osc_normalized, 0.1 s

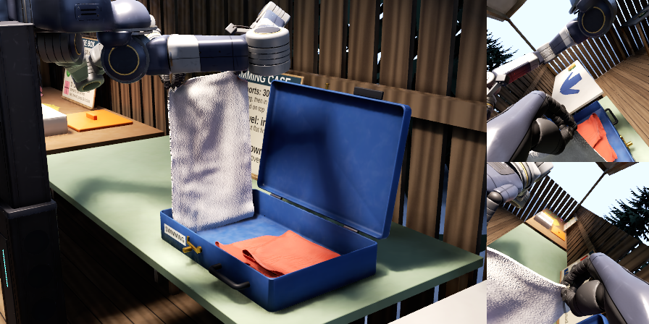R 514 0 466, 5 35 -93, 13 92 36, 0, tips 16 47 121, 22 59 126, 4 51 122, -13 51 122, -28 53 109. L 300 14 448, -2 -36 -93, -2 93 -36, 0, tips 14 -47 121, 23 -51 125, 4 -52 124, -12 -48 122, -28 -50 109. Base. Camera -510 -1455 716, 56 78 -28, 81 -59 -1

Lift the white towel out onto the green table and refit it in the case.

[0.000, 0.013, -0.005, 0.000, 0.000, 0.000, 1.00, 0.000, 0.000, 0.000, 0.000, 0.000, 0.000, 0.000, 0.000, 0.000, 0.000, 0.000, 0.000, 0.000, 0.000, 0.000, 0.005, 0.002, -0.009, 0.003, 0.008, 0.000, 1.00, 0.000, 0.000, 0.000, 0.000, 0.000, 0.000, 0.000, 0.000, 0.000, 0.000, 0.000, 0.000, 0.000, 0.000, 0.000, 0.000, 0.000, 0.000]
